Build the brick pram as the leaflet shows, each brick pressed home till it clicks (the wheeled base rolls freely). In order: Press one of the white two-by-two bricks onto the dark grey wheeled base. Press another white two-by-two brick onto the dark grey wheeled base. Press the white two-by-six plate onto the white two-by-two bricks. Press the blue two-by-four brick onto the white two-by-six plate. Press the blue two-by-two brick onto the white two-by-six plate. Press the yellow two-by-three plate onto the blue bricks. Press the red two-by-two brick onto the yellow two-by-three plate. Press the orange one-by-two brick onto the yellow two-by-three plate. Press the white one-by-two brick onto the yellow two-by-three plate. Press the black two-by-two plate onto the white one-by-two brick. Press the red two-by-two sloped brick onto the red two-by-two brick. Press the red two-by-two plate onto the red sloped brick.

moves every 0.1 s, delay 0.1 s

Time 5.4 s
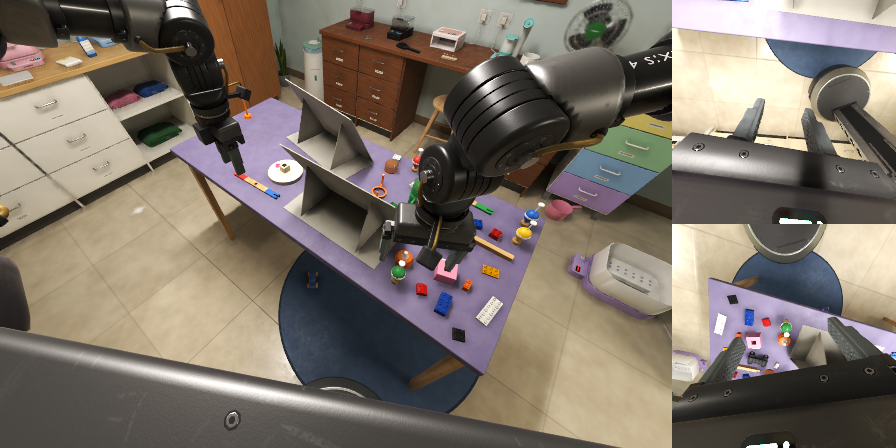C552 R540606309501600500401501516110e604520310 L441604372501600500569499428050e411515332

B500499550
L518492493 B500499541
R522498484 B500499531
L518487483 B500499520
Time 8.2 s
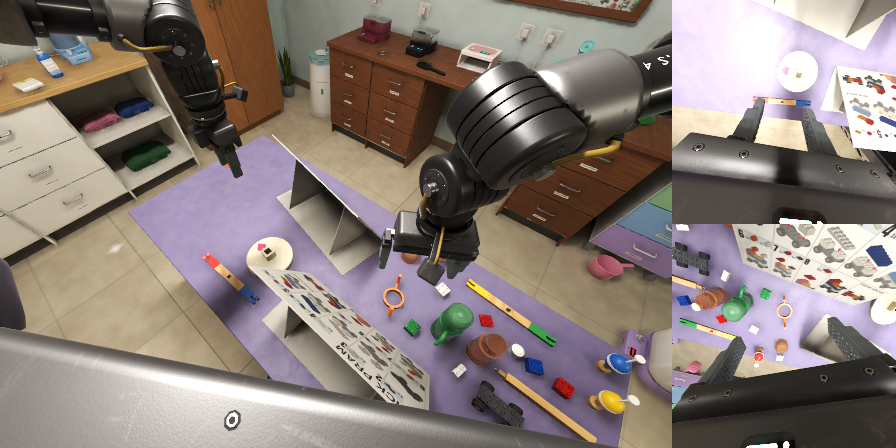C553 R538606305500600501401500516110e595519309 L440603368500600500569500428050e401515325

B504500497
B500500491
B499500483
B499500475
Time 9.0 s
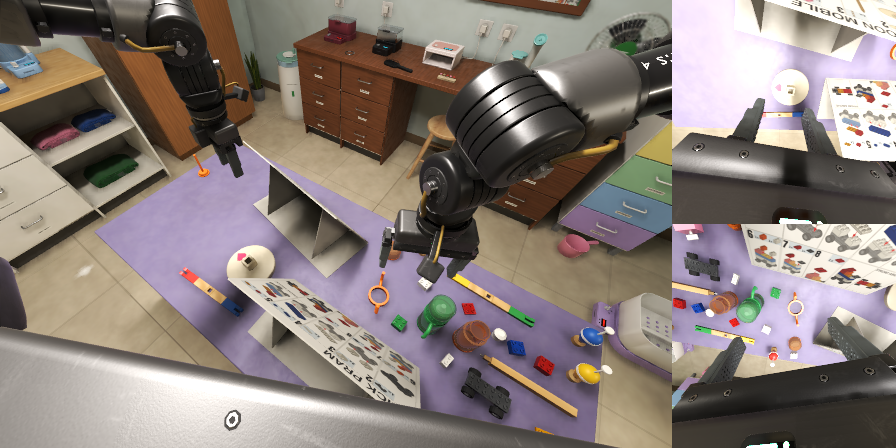C553 R537607305500600500401500516110e595519308 L440603368500600500569500428050e401515324

B500500440
L501500498 B500500435
B500500431
B500500426
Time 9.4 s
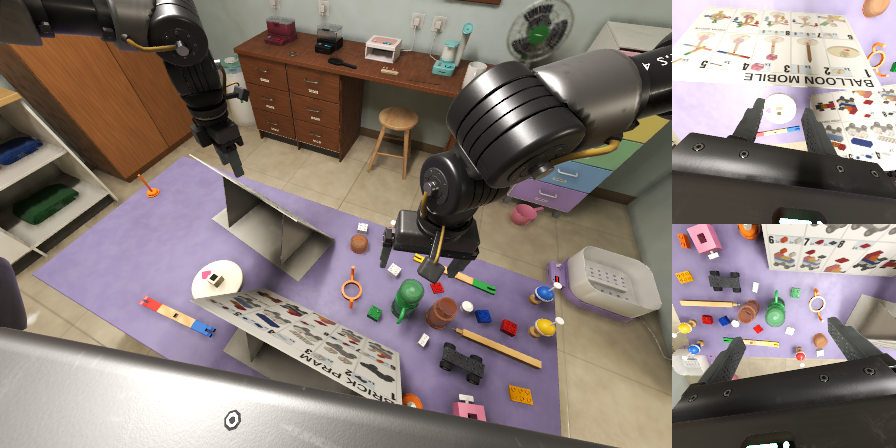C553 R538607305500600500401500516110e595520309 L440603368500600500569500428050e401515325

B500500423
B500500421
R501500499 L501500499 B499500419
B499500419
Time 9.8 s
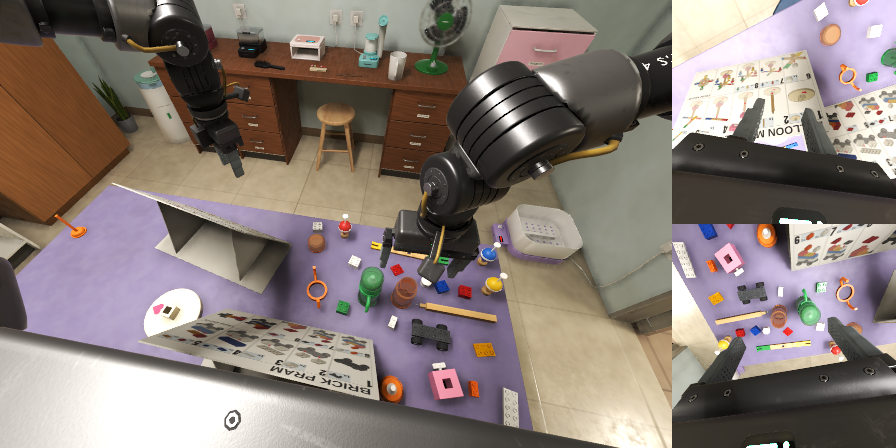C553 R538607305500600500401500516110e595519308 L440603368500600500569500428050e400515324

B500500418
R500501499 B500500420
B500500424
B500500425
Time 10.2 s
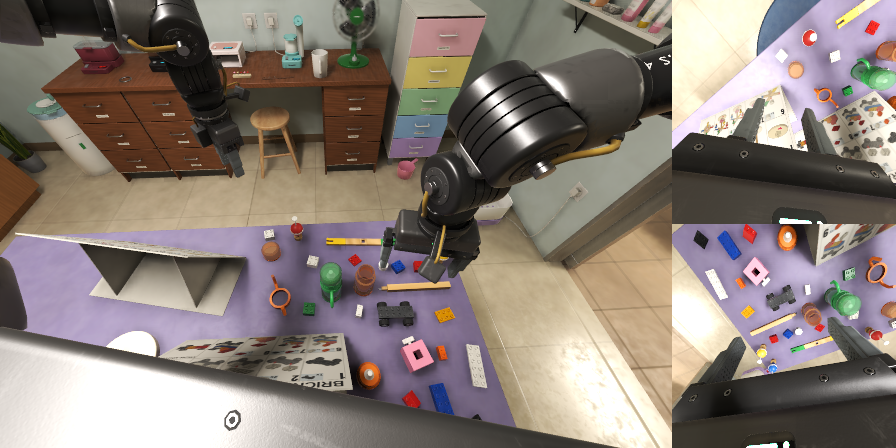C553 R538607304500600500401500516110e595519308 L440603368500600500569500428050e401515324

B500500429
B500500434
B500500439
R499501500 L499501499 B500500446
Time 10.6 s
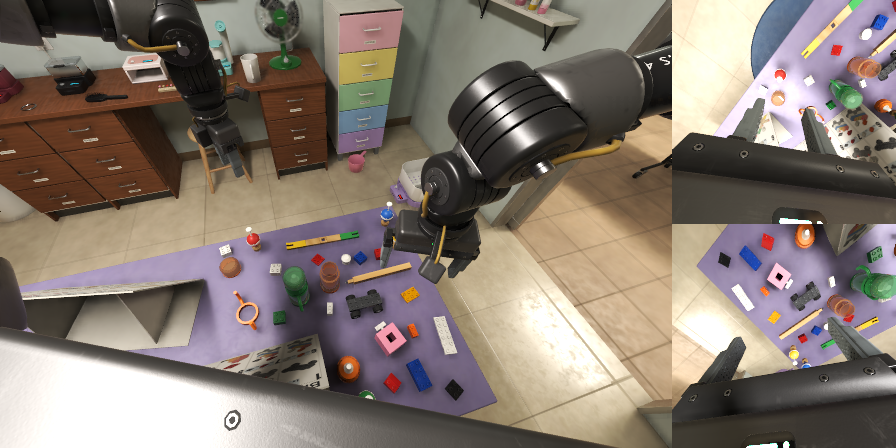C553 R538607305500600500401500516110e595519309 L440603368500600500569500428050e400515325

B500500452
B500500460
B499500467
R499501500 L499501500 B499500475
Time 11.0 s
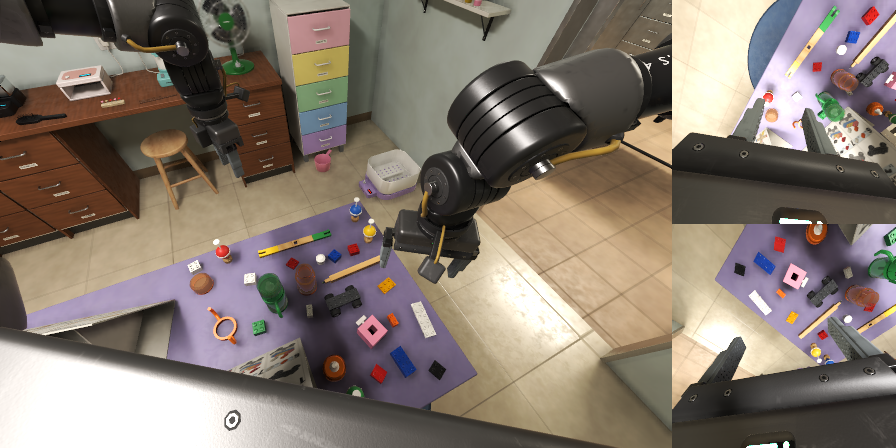C553 R538607305500600500401500516110e595519309 L440603368500600500569500428050e400515324

L498501499 B500500483
B500500491
hold
hold
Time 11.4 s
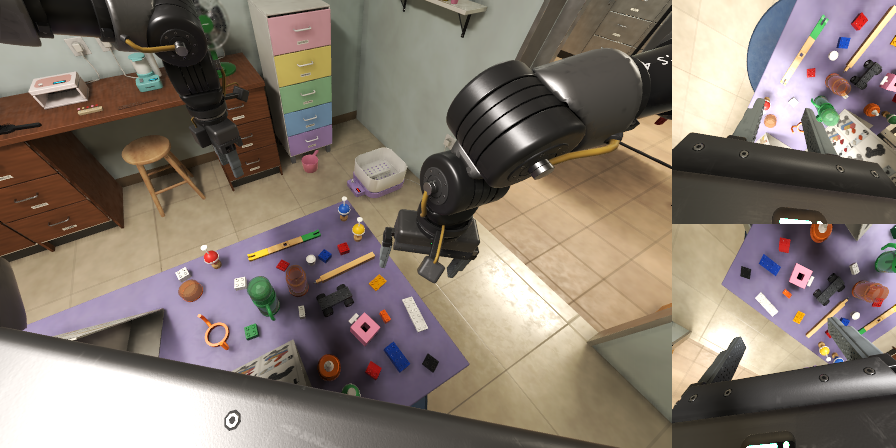C553 R537607305500600500401500516110e595519309 L440603368500600500569500428050e400515324

R499501500
hold
hold
R501503500500501500460 L500503499
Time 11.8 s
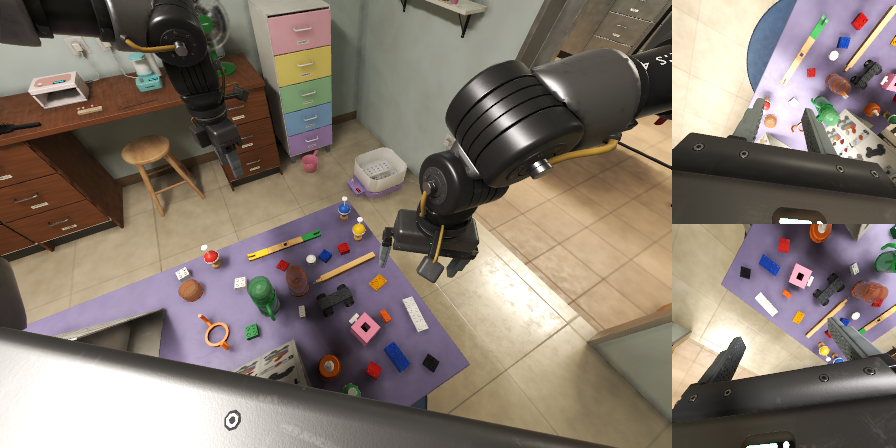C553 R537607305500600500401500516110e595519309 L440603368500600500569500428050e400515324

R503512501500504500460e501498499 L498513494500503500500
R507523502500508500460e502501500 L496525487500506500500
R510534503500512500500e505514503 L494537480500509500500e483521500
R513542504500514500460e509527506 L492545476500511500500e479529500
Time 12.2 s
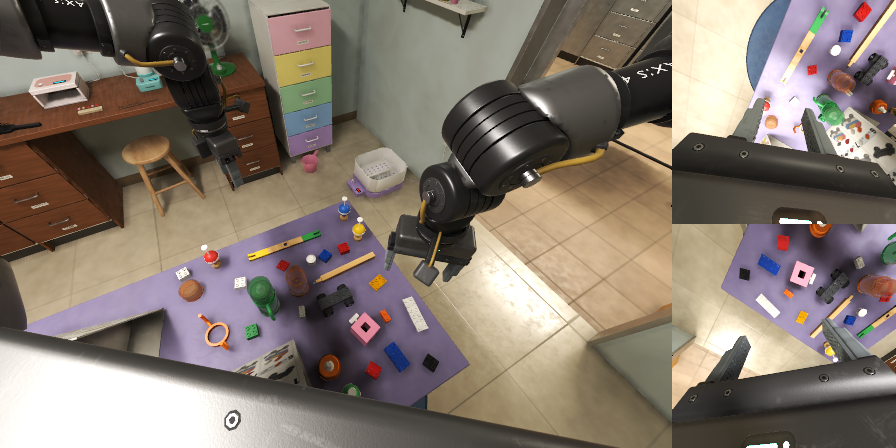C553 R540615306500600500404500527082e595523310 L438611363500600500563500423050e396520325

R515547504500516500468e511535506 L492550474500511500500
R516547504500517500500e512536504 L493549475500512500500e482532500
R516547503500517500500e512536502 L492549474500512500500e483535499
R515547504501517500500e513536500 L492549473500512500500e485534498
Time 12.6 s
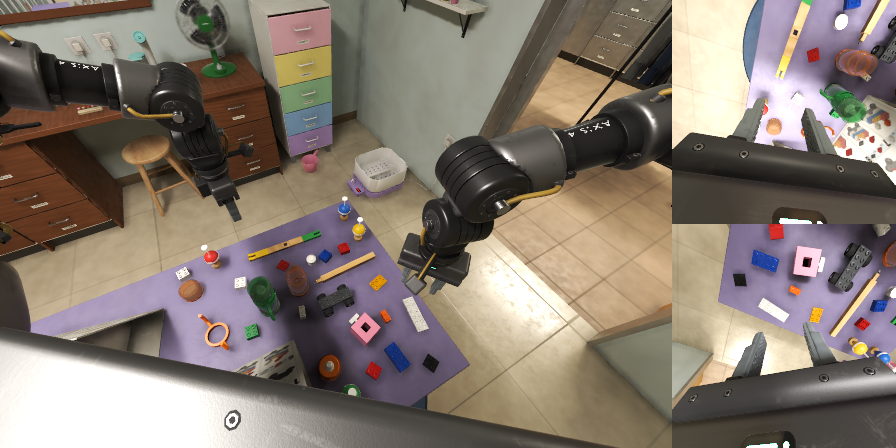C553 R547636307500600499414501551050e600539312 L434634351499600500548500412050e389535325

R514547504501516500500e511534498 L492549473500511499500e485536496
R514545503501515500500e512533496 L492549474500511499500e487537495
R512537503500513500500e510527496 L491549474500512500500e490533496
R508526502500512500500e508518496 L492549475500512500500e492529496
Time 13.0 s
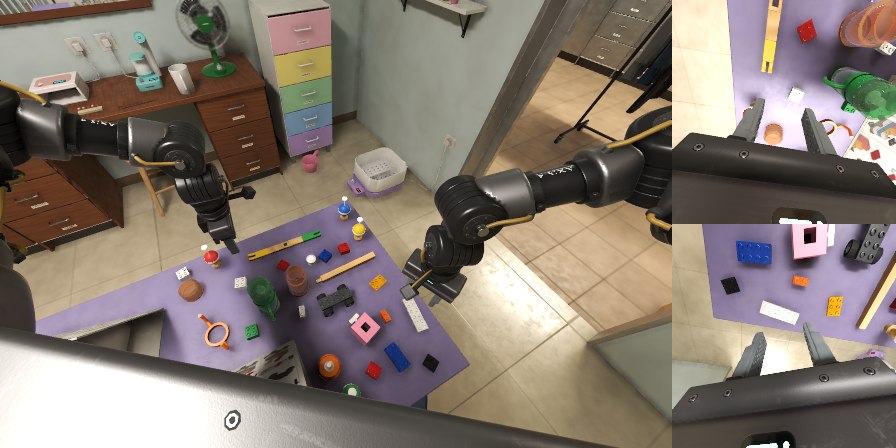C553 R552653309500600500426500568050e604554311 L431654340500600500532500405050e384550324

R505515501500517500500e505507498 L493549476500511500500
R502506500501526500500 L493548479500509500500e493533493
R500501501501537500500 L495541486500506500500e494529493
R499500500500546500500 L497533493
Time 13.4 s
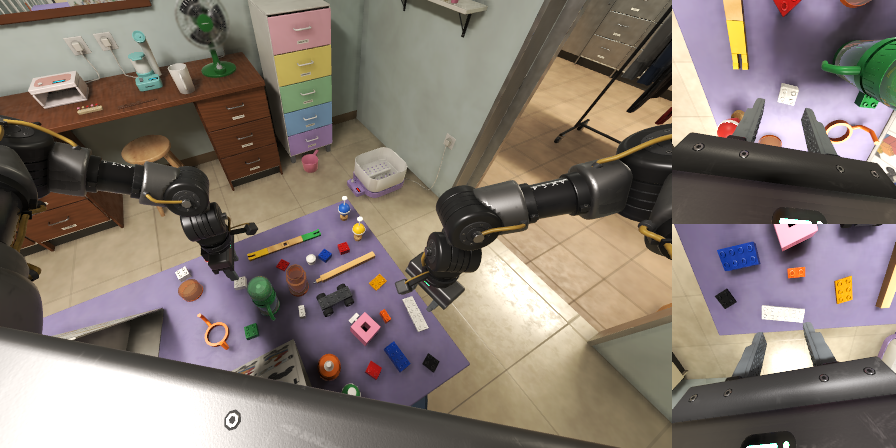C553 R553655309500600500453500588050e606557310 L429671333500600500522500402050e383564322

R500501499500550500500 L500519498
R501501500500551500500 L501507499
R501501500500550500500
R500501500500550500500
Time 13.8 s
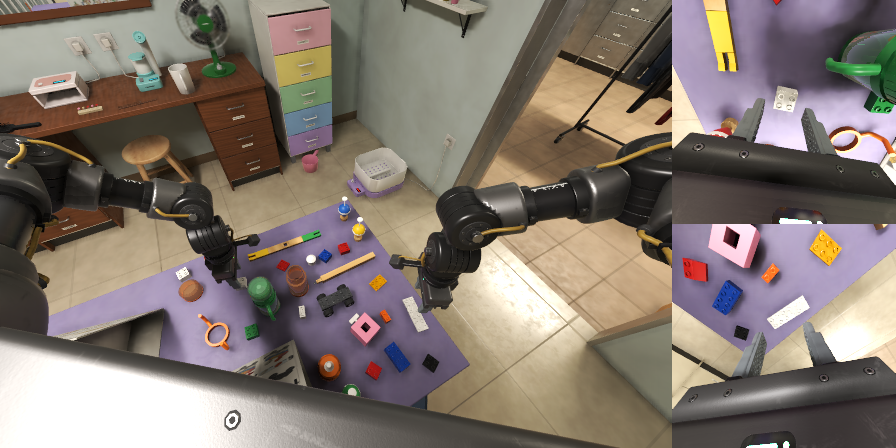C553 R553655309500600500523500597050e606560310 L429675333500600500521500402050e383568321

R499501500500551500500
R500501500500549500500e503499499
R500501500500542500500
R501503500501534500500
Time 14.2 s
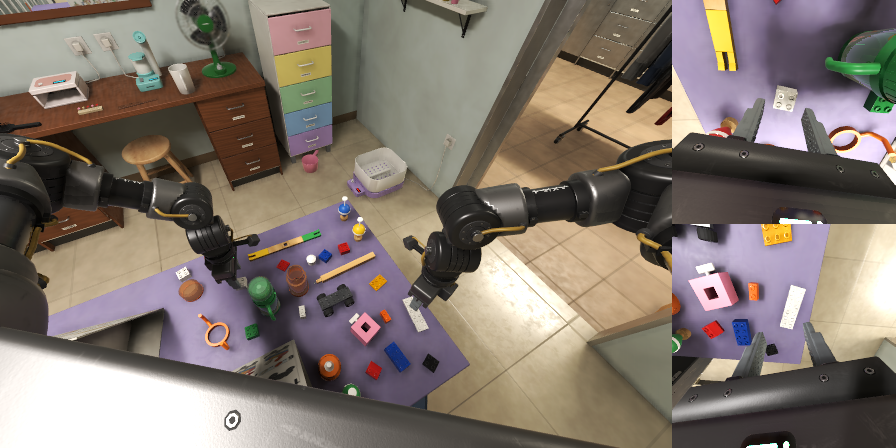C553 R553655309500600500583500556050e607561309 L429675333500600500521500402050e383567321

R504513501500524500500
R507524502500515500500
R509536503500511500500
R510543503500511500500
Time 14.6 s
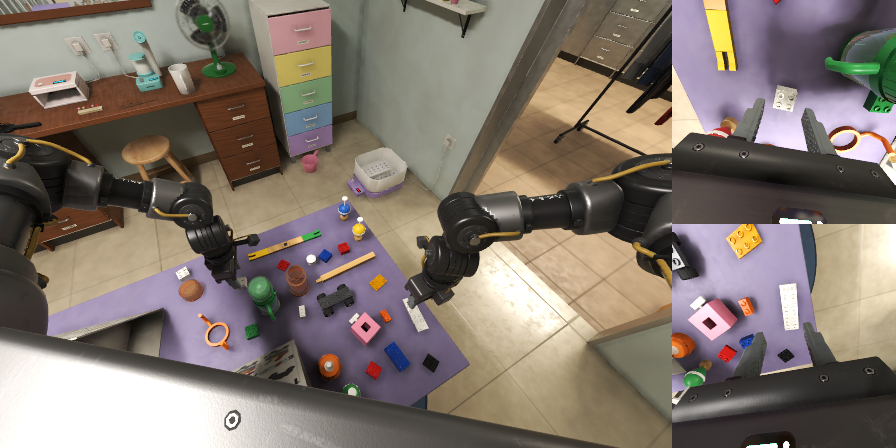C553 R556666310500600500593500536050e609569307 L429675333500600500522500402050e383567322

R508539502500508500500
R504529501
R501516500501501500500
hold
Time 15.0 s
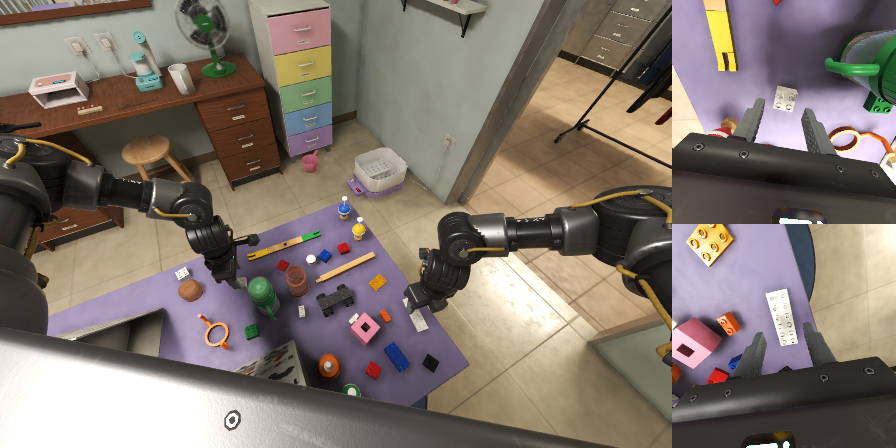C553 R557676310500600500595500531050e610578304 L429675333500600500522500402050e383567321

hold
R500501500
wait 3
R500502500 L501501499
L502501499
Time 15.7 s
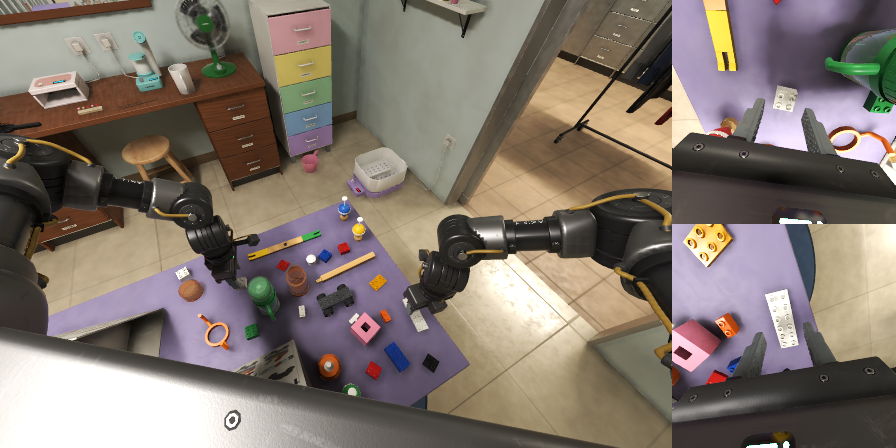C553 R557676310500600500595500531050e610578304 L429675333500600500522500402050e383567322

hold
hold
hold
L499510499500500499500
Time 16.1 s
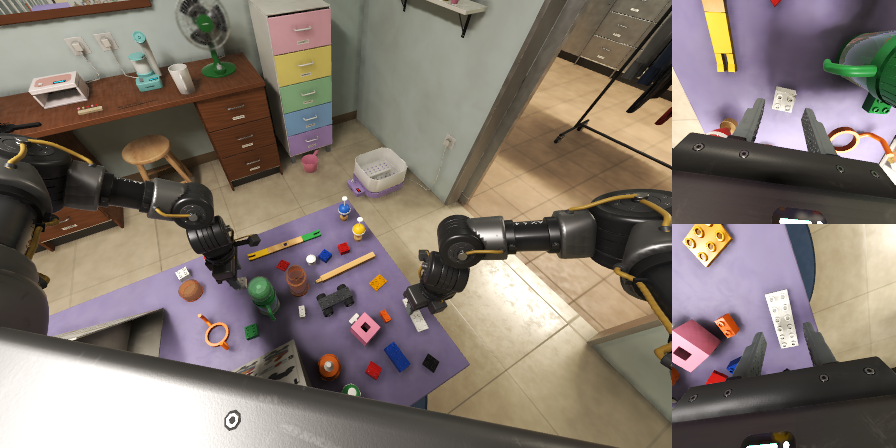C553 R557676310500600500595500531050e610578304 L429675332500600500521500402050e383568322

L498520499
L498525499
L500523500
L500517500
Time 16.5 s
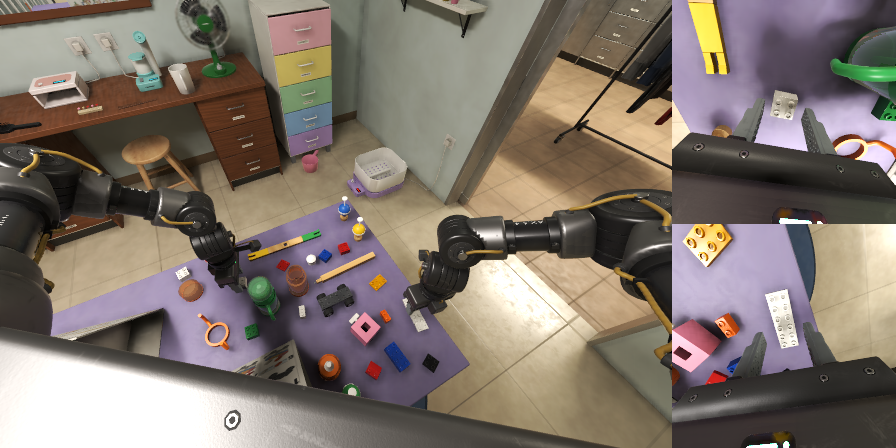C553 R557676310500600500595500531050e610578304 L429684332500600500522500402050e385573321

L500511500
L500506500
L500503500
hold
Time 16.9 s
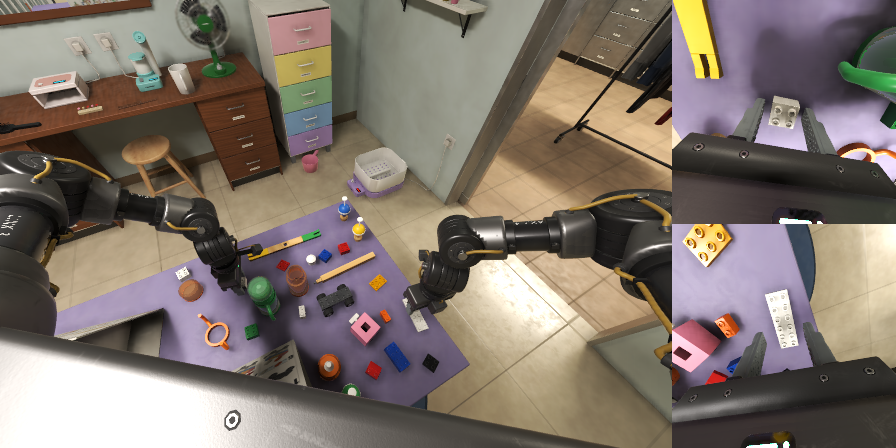C553 R557676310500600500595500531050e610578304 L429686332500600500522500402050e385575321

L500501500500500500460
L500501500500500500460
L500501500500500500460
L500501500500500500466
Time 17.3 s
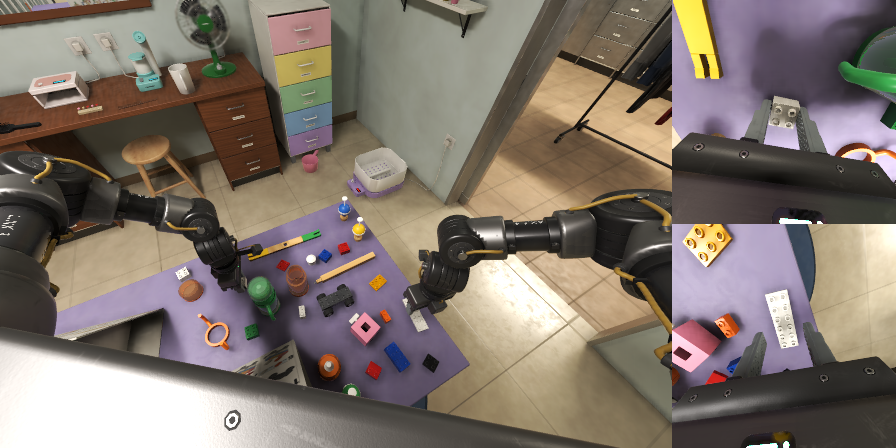C553 R557676310500600500595500531050e610578304 L429686332500600500521500402031e385575321

hold
hold
L500488500
L501474500e493478501
L505462504e495470504
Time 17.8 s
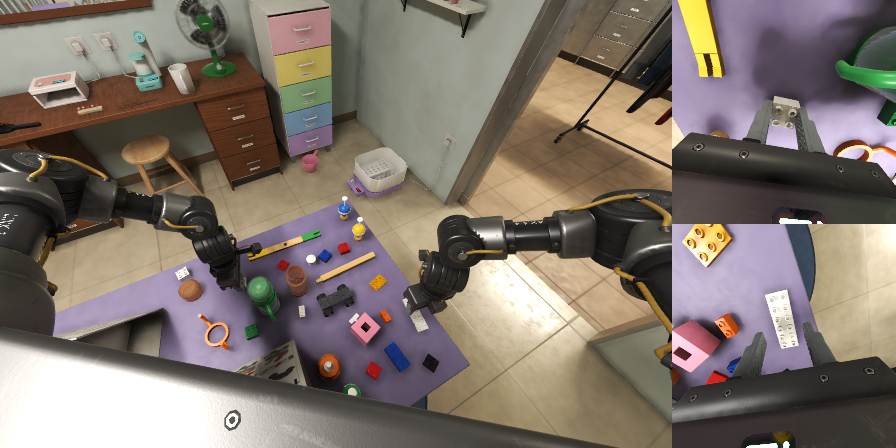C553 R557676310500600500595500531050e610578304 L429681332501600500522500402031e384572321

L511459509e501470507
L522463517e514473514
L532471524500499500500
L540477524500498500500
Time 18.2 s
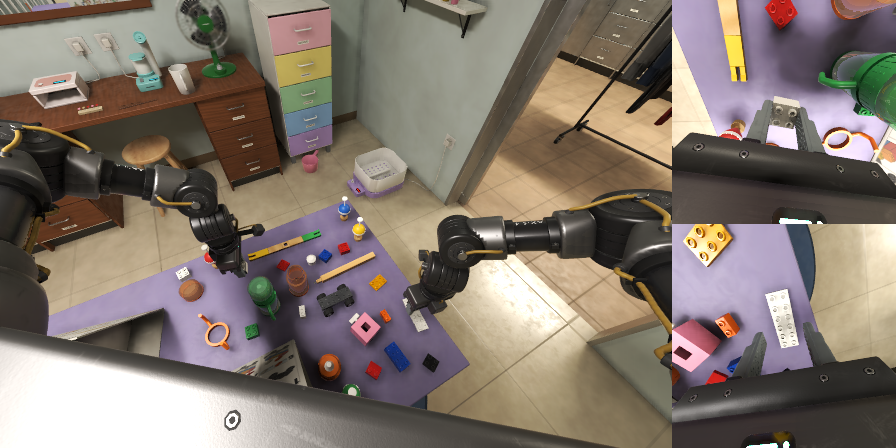C553 R557676310500600500595500531050e610578304 L437665339501600500522500402031e389562326

L544479519500498500500
L547480511500497500500
L549482504500496500500
L551483499500496500500e545488517
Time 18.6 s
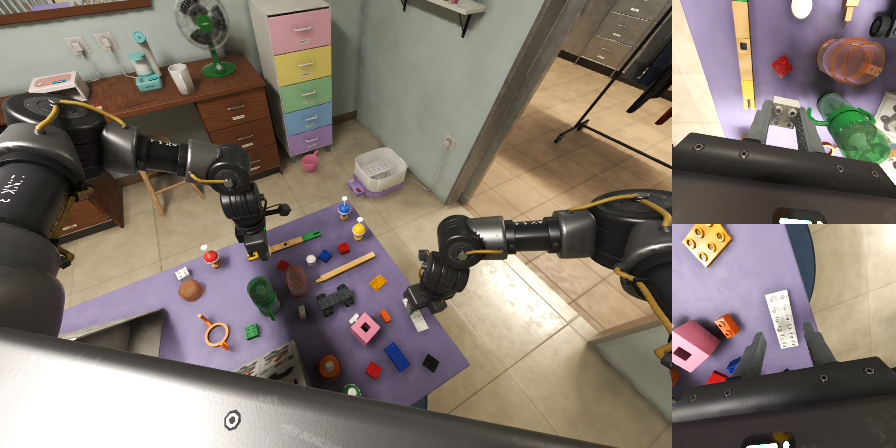C553 R557676310500600500595500531050e610578304 L456657344501600500526500404031e404558334

L550485496500496500500e546487515
L551491492500496500500
L550497487500496500500
L547504482500496500500
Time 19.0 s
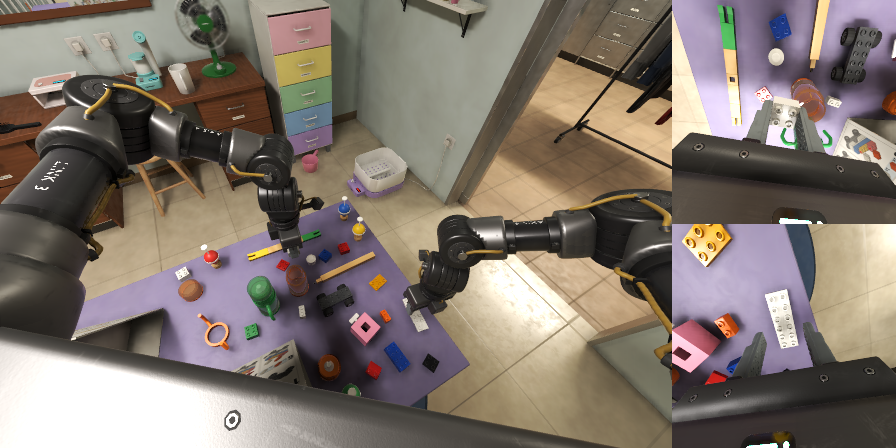C553 R557676310500600500595500531050e610578304 L477652341500600500532500405031e423556339

L542512476500496500500
L532520467500496500500
L522526462500495500500
L513530459500494499500e521524496
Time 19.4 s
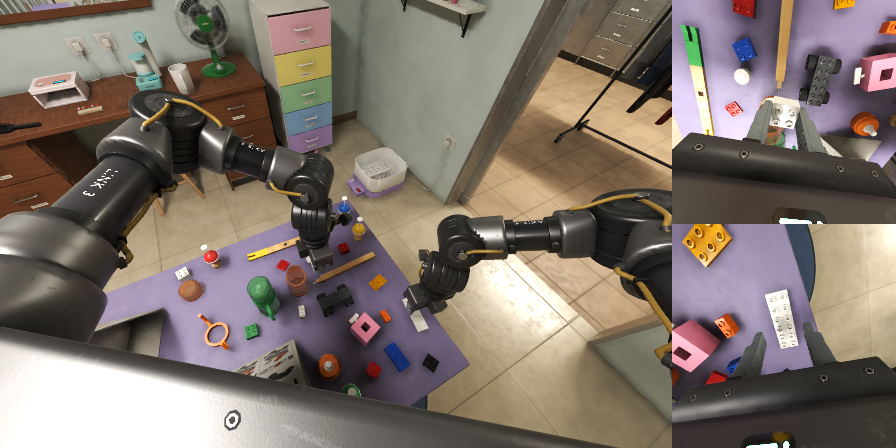C553 R557676310500600500595500531050e610578304 L491659328500600500538500408031e438565339

L508531460500494499500e518524495
L505528470
L503525483500498500500
L501516494
